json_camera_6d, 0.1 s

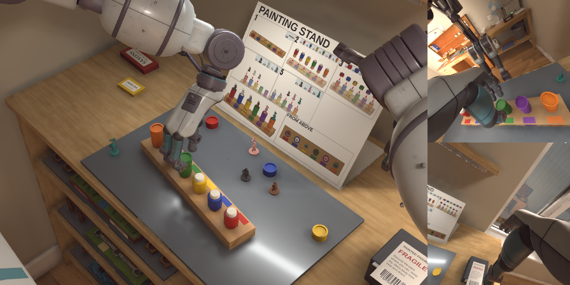R 325 -7 862, 9 65 75, 82 -48 32, 119, tips 21 -14 152, 30 130 154, 6 130 155. L -64 24 1250, -1 71 70, 54 -59 60, 36, tips 22 -30 153, 35 -87 154, 8 -85 154. Camera 997, 0 -72 -70
{"right": {"position": [0.325, -0.007, 0.862], "rotation": [-0.564, -0.592, 0.575, 0.821, -0.476, 0.316], "gripper": 0.119, "thumb": [0.021, -0.014, 0.152], "index": [0.030, 0.130, 0.154], "middle": [0.006, 0.130, 0.155]}, "left": {"position": [-0.064, 0.024, 1.250], "rotation": [-0.841, -0.384, 0.380, 0.540, -0.588, 0.602], "gripper": 0.036, "thumb": [0.022, -0.030, 0.153], "index": [0.035, -0.087, 0.154], "middle": [0.008, -0.085, 0.154]}}

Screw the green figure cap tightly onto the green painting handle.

{"right": {"position": [0.324, -0.007, 0.863], "rotation": [-0.564, -0.591, 0.576, 0.821, -0.476, 0.316], "gripper": 0.119, "thumb": [0.021, -0.014, 0.152], "index": [0.030, 0.130, 0.154], "middle": [0.006, 0.130, 0.155]}, "left": {"position": [-0.066, 0.021, 1.249], "rotation": [-0.997, -0.058, 0.045, 0.073, -0.697, 0.713], "gripper": 0.038, "thumb": [0.022, -0.029, 0.153], "index": [0.034, -0.087, 0.154], "middle": [0.009, -0.087, 0.155]}}
